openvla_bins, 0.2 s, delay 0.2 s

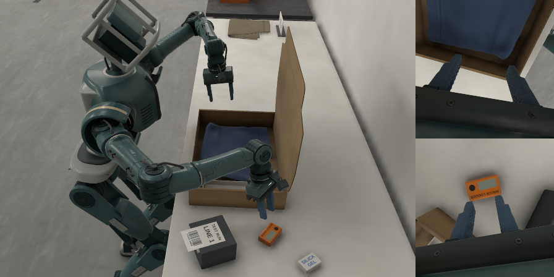R 180 220 1193, 19 87 45, -63 46 -62, 33. L 53 -162 1542, 14 79 60, -99 8 13, 70. Base. Camera 1811, 1 -79 -61

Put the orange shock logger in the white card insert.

129 129 129 128 128 128 136 128 128 128 128 128 128 163 128 128 128
